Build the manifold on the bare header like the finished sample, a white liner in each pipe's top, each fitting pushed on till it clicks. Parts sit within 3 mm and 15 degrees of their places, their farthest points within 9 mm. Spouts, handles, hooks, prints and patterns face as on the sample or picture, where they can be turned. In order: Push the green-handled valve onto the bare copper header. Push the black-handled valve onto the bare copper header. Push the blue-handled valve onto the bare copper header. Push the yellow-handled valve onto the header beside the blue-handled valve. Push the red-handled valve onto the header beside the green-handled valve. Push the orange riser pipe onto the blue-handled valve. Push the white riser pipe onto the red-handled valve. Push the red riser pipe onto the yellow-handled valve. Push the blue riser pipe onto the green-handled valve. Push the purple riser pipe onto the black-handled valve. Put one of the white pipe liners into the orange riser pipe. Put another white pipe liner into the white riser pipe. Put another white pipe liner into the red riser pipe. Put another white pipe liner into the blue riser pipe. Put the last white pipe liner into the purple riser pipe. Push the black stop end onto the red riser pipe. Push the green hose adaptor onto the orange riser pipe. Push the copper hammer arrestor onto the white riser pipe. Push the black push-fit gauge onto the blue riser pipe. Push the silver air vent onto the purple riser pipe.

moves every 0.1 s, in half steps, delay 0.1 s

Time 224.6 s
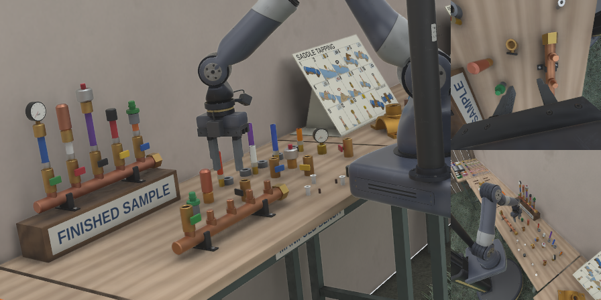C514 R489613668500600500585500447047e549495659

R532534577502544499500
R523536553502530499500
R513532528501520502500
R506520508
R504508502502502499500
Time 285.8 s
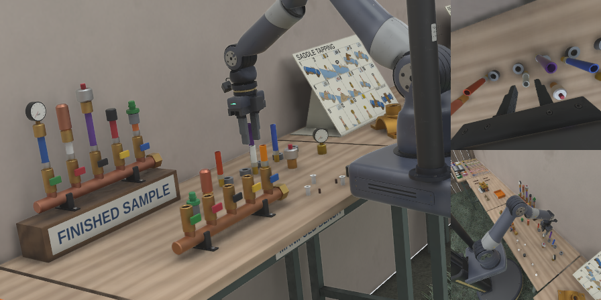C514 R505617742500600500562500578038e553506696

R503542500
R502534499
R502516499
hold
hold
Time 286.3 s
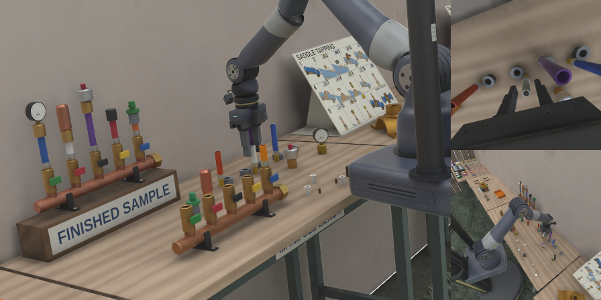C514 R505625742500600501563500578038e551510699

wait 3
R502500499500500500462
hold
hold
R503498500
hold
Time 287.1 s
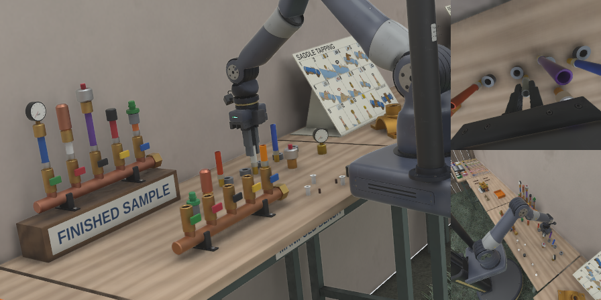C514 R505625742500600500563500578015e551511699

hold
R502484499
R502462499
R498444481
R492434455
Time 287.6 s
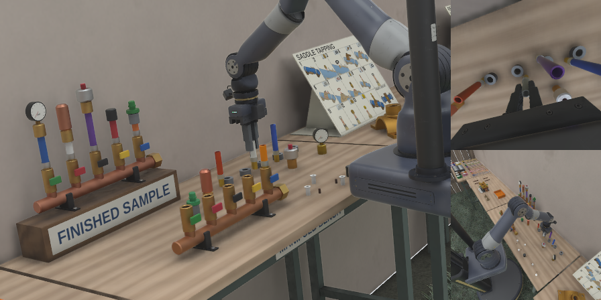C514 R505620742500600501563500578014e552509698

R484442427
R481456407
R480470397
R479476396
R479478396
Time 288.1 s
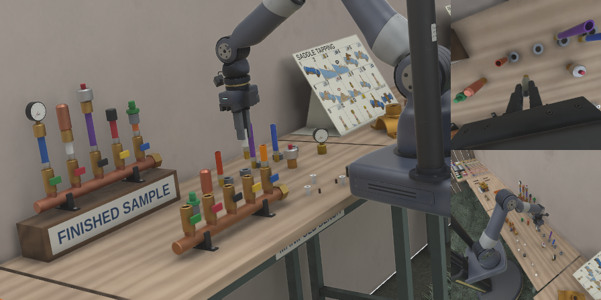C514 R500608719500600501563499578014e555498684

R479476396
R478476394
R479478396
R479478396
R479478396
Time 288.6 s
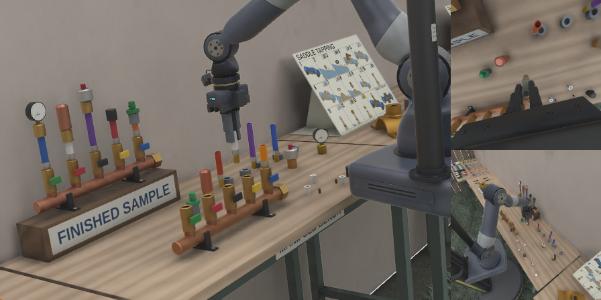C514 R493602691500600501563499578014e556492669

R478478394
R478476394
R480476397
R480478397
R479478396500498500500
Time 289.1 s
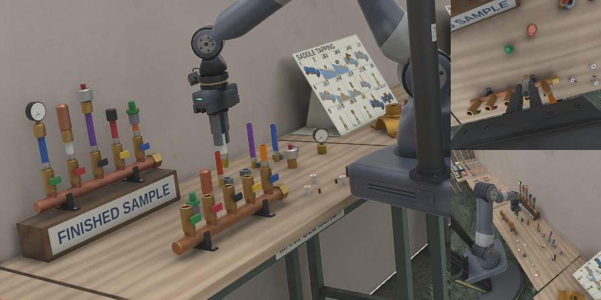C514 R486596661500600501563500578014e556490656

R479480398
R479480396
R479480396
R481490404
R483508413
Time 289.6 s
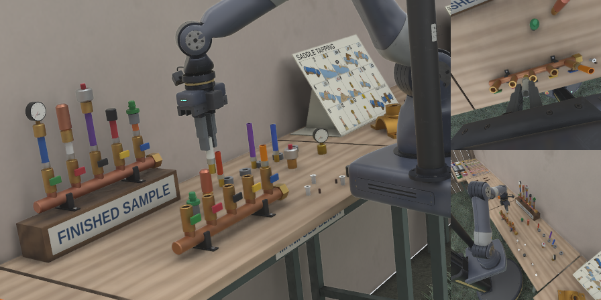C514 R480591633500600501562499578014e554492645

R486520436
R493528469
R499522493
R503508500
hold
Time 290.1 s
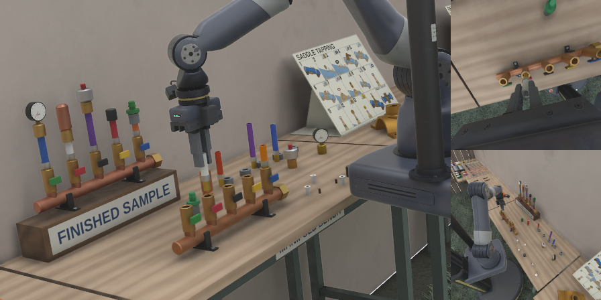C514 R477596622500600501562499578014e549496638

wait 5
R501500502
hold
hold
R503498503
hold
R501500502
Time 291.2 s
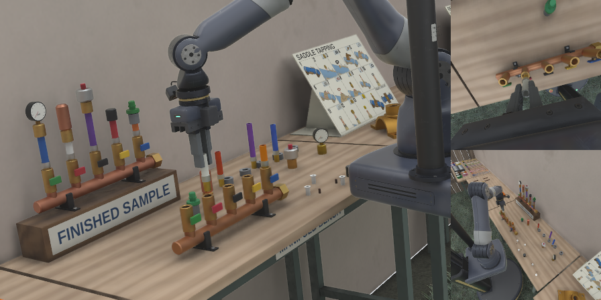C514 R477596622500600501562499578014e549496638

R500504500498500501500
R499510498
R500512500
R501512502
R503510500
